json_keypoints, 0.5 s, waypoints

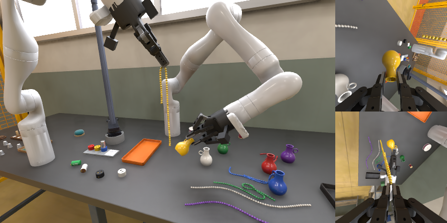R 471 139 421, 0 57 -82, -92 32 22, 4. L 432 263 148, -48 -66 -57, -15 -58 80, 24. Camera 883 -5 397, -90 34 -28, 36 93 -5
{"right": {"points": [471.2, 70.1, 519.3, 482.6, 134.9, 418.2, 460.0, 142.6, 423.5]}, "left": {"points": [489.6, 342.6, 216.2, 428.5, 250.3, 165.0, 435.0, 275.8, 130.1]}}

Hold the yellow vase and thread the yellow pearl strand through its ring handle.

{"right": {"points": [471.3, 70.3, 519.3, 480.5, 135.7, 418.7, 462.1, 142.0, 423.1]}, "left": {"points": [531.7, 322.6, 176.5, 489.1, 213.7, 147.9, 488.1, 220.8, 129.2]}}
